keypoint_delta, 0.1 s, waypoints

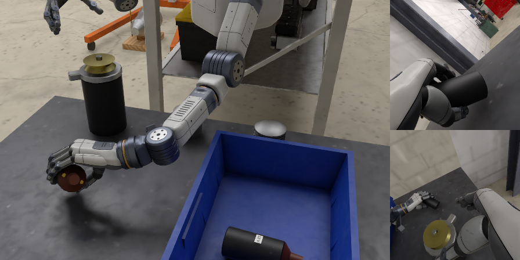R -294 343 1033, 56 59 -58, -77 10 -63, 96, tips 15 -12 123, 21 106 124, 4 106 125, -13 107 122, -28 104 102. L -266 570 671, -63 76 -15, 78 62 -12, 42, tips 17 -19 124, 21 -78 125, 4 -73 126, -13 -68 121, -28 -79 110. Camera 627, 0 55 83, 100 0 0

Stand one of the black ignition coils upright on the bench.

R500500501 L500498500490491503512509499t502457483i499527493m501515495r501504499l500499500
